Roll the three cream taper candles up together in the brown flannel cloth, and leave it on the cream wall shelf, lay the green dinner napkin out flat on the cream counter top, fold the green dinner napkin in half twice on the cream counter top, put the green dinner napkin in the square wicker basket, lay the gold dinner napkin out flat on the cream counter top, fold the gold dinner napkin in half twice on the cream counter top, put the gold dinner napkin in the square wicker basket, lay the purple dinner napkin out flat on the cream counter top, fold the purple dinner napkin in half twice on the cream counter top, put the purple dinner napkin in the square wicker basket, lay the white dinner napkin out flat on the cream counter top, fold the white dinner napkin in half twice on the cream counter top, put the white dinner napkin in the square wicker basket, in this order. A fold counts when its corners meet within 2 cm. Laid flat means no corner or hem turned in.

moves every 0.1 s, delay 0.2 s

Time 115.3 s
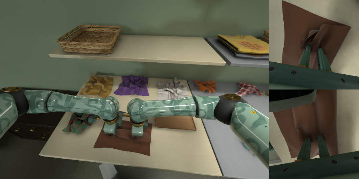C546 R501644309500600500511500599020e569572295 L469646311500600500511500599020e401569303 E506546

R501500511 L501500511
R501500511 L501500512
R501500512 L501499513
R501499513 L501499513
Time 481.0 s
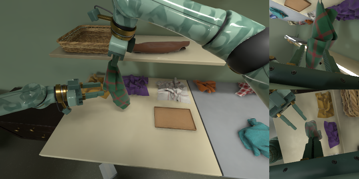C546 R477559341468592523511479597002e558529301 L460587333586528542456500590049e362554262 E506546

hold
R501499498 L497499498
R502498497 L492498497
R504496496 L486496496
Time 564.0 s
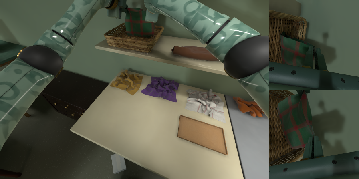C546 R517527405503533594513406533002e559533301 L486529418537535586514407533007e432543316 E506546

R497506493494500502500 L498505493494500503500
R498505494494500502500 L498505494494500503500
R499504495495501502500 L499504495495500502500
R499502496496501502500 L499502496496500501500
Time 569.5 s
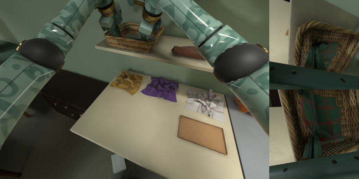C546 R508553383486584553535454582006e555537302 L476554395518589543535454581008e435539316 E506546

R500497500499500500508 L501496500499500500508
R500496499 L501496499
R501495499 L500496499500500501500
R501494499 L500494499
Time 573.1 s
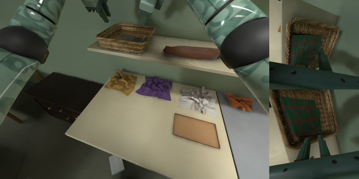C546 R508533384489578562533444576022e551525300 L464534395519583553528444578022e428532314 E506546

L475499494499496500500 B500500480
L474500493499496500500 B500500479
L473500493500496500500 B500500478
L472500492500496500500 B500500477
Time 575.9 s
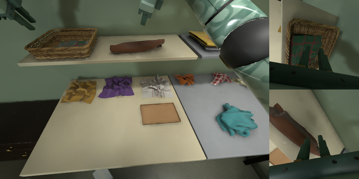C546 R508533384489578562533444576022e552525300 L396534369496583556494444582022e379540292 E506546

hold
hold
R501500495500501500500 L501500503500500500497
R502500489500502499500 L502501508
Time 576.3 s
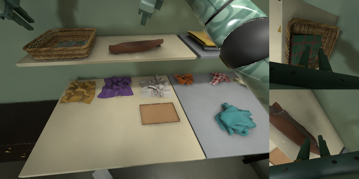C546 R508533384489578562533444576022e552525300 L396534369496583556494444582022e378540291 E506546

R503501482499503499500 L504502514501500500497
R504502477499504499500 L506503520501500500494
R505503472499504498500 L506504525
R506504469499504498500 L507505528501500500496
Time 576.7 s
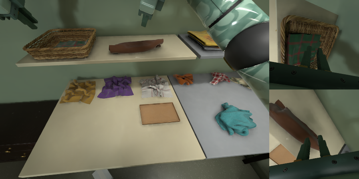C546 R509533379492578562535444575022e556527300 L397535373496582556494443582013e381540294 E506546

R506504470498504499500 L507506529
R505506471498504499506 L507507528
R505510472496501498500 L507508526
R506516472494498498505 L506509524
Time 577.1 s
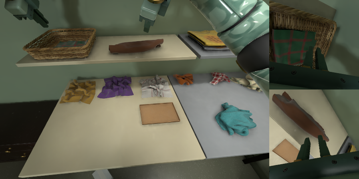C546 R511535366497579561538444574022e564529300 L399538386497583556494444582008e389540301 E506546

R507524471493497499500 L506511522
R509532470493496499504 L506514520501499501503
R509537470493496498500 L505520519501499501503
R509539471493496498504 L505523518501500500489
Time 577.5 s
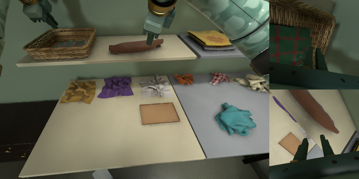C546 R513543354498583556535448578037e572530299 L402543396497582556494443582010e397539306 E506546

R508537474492496499500 L504524517501500500500
R508533478493496499505e515519496 L504523515
R506525484494497499500e510515497 L504518510
R503516489495498499500e504510499 L503512506
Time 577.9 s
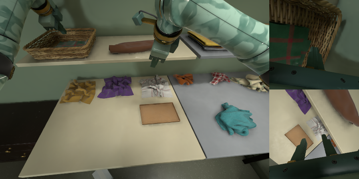C546 R517559343496588548529455584046e582537297 L404553404496582557494443582000e402541309 E506546

R501508494e503504499 L500506503
Re500501500
hold
hold
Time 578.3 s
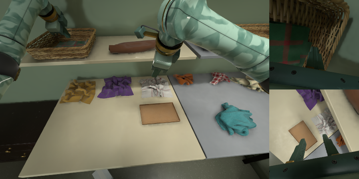C546 R518565339496590543527459587046e585542296 L405557406496582557494443582000e404543310 E506546

hold
hold
hold
R501500499 L501499500
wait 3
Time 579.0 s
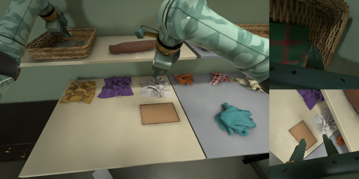C546 R518566339496590543527460588046e585542296 L405557406496582557494443582000e405543310 E506546

L500501499
L500503500
L500505501
L501507501
L501508501
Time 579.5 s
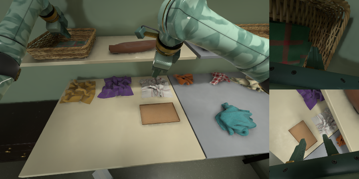C546 R518566339496590543527460588046e585542296 L405558407496582557494443582000e404543310 E506546

L500507501
L500506501
L500504500
hold
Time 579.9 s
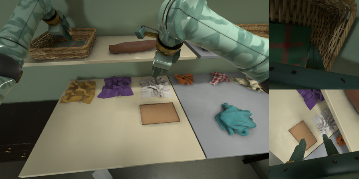C546 R518566339496590543527460588046e585542296 L406561407496582557494443582000e405545310 E506546

hold
L500501500
L500503500
hold
hold
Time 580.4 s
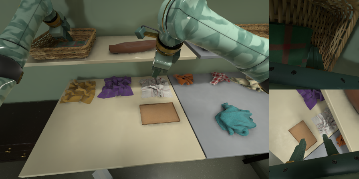C546 R518566339496590543527460588046e585542296 L406563408496582557494442582000e404545310 E506546

hold
L500502500
hold
L499501499
L497501499
L495501499
L493501499
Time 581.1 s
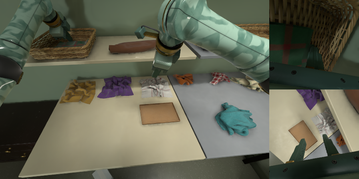C546 R518566339496590543527460588046e585542296 L405562407496582558494442581000e404546310 E506546

L491501498
L489501498
L489501498
L489501498
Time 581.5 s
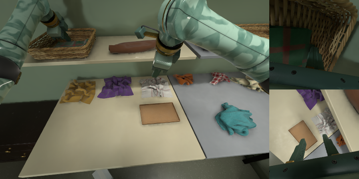C546 R518566339496590543527460588046e585542296 L403562407496582557494442582000e403546309 E506546

L489501498
L489501498
L490501499
L492501499
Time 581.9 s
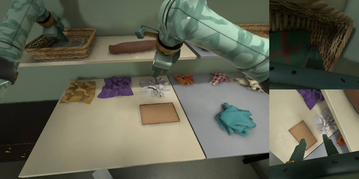C546 R518566339496590543527460588046e585542296 L398562407496582557494442582000e402545308 E506546

L494501499
L495501499
hold
hold
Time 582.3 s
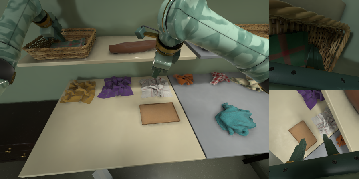C546 R518566339496590543527460588046e585542296 L395562406496582557494442582000e401545308 E506546

hold
L500499499
L500497499
L501493498
L502488498
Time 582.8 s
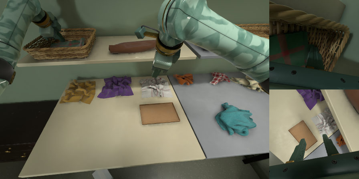C546 R518566339496590543527460588046e585542296 L395562406496582557494443582000e401545308 E506546

L503485497
L504485497
L503486497
L503486497500501500510
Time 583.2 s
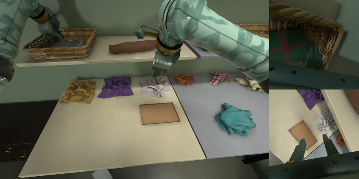C546 R518565339496590543527460588046e585542296 L396557405496582557494443582000e401543308 E506546

L504487497500503502506
L505489497499506504505
L507489497499509507500
L509489497499512508503
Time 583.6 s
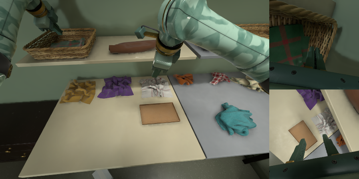C546 R518566339496590543527460588046e585542296 L398552404496582557498443582002e402540308 E506546

L510489496498514509500
L511489496498514510504
L511489496499515510500
L512490496499516510503
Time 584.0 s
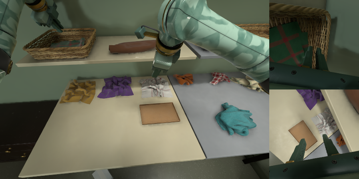C546 R518566339496590543527460588046e585542296 L401547403496583556520446582014e404537309 E506546

L512492497498516510500
L511494498498515511504
L510495498499514510500
L508497499499513509500
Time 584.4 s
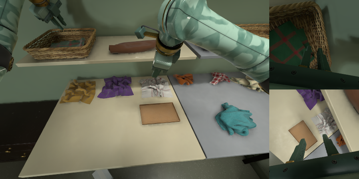C546 R518566339496590543527460588046e585542296 L406544402497584555546453575021e406535310 E506546

L507499500499512507500
L507500500500511506505
L508502500500512507500
L507503500500512507500
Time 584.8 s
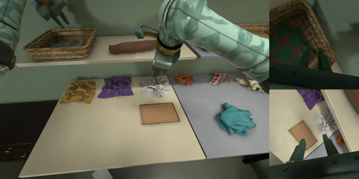C546 R518566339496590543527460588046e585542296 L410543402497584555566461564026e407534310 E506546

L508502500500511506500
L507502500500511506505
L507503500500511507500
L507503500500511507503
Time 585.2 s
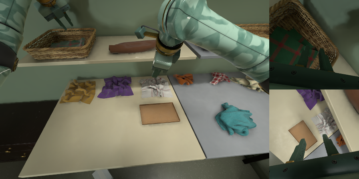C546 R518566339496590543527460588046e585542296 L413544402498583555579468552031e408536311 E506546

L507504499500511506500
L506504499500511506500
L504503500500510506500
L505502500500509505505
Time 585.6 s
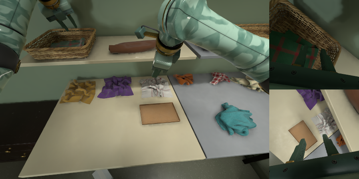C546 R518566339496590543527460588046e585542296 L416546402499583555590477537034e408537311 E506546

L505502500500509505500
L504502499501508505503
L502502499500507504500
L501501499500506503500
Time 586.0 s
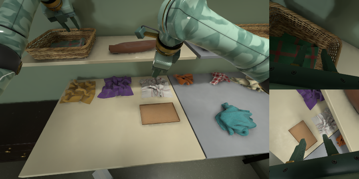C546 R518566339496590543527460588046e585542296 L418547402500583556596484524042e408538311 E506546

L501500500500504502500
hold
hold
L500499499
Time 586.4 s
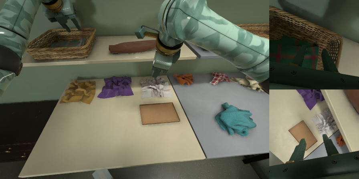C546 R518566339496590543527460588046e585542296 L419548402500583556598488517042e408539311 E506546

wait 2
L495501500500500501500
L489503501499500503500
L481505503499500504500
L475506504499500504500
L472508504498500504500
